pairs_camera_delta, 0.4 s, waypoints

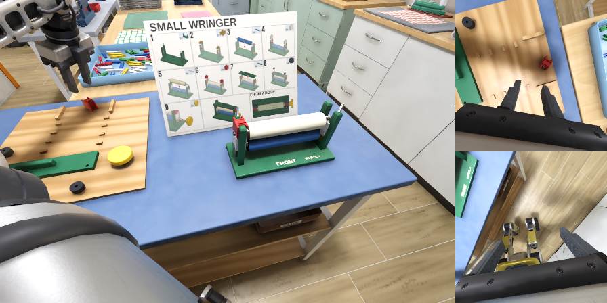R 279 64 140, 0 68 73, 85 39 -36, 110. L -413 -191 556, -25 61 75, 27 -71 66, 40. Base. Head 32 47. Camera 1266, 0 -68 -73

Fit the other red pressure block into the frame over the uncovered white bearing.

R: position x=+0 y=+0 z=+0 | L: position x=-39 y=-18 z=+45 rotation rx=+2.0 ry=+9.5 rz=+17.1 | base forward=+0 left=+0 turn_left=+0.0
